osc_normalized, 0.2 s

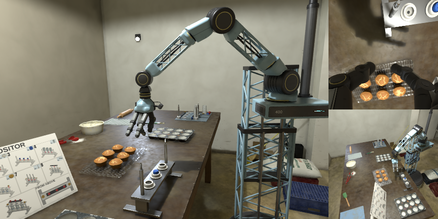R 173 -751 229, 0 -1 -100, 89 -46 1, 34, tips 0 -29 176, 30 125 157, 0 27 178, -30 123 159. Base. Camera 1281 -600 566, -98 -5 -20, -4 100 -3

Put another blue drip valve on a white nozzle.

[-0.002, 0.000, 0.000, 0.000, 0.003, -0.006, 0.56, 0.000, 0.000, 0.000, 0.000, 0.000, 0.000, 0.000, 0.000, 0.000, 0.000, 0.000, 0.000, -0.254, 0.010, -0.131]
